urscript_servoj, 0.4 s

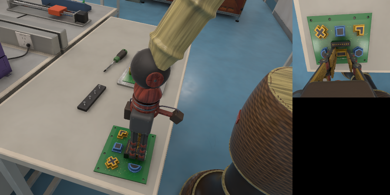R joints -37 26 37 91 0 26 24, 459 327 30, 0 0 -100, 24 -97 0, 29. Torso joints 261. Camera 335 660 531, 27 -71 -65, -90 -43 11
servoj([-0.6526, 0.4460, 0.6403, 1.5939, -0.0053, 0.4579, 0.4137])
rq_move(199)
set_torso([0.261])

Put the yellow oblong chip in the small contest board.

servoj([-0.6529, 0.4526, 0.6421, 1.5902, -0.0057, 0.4546, 0.4144])
rq_move(170)
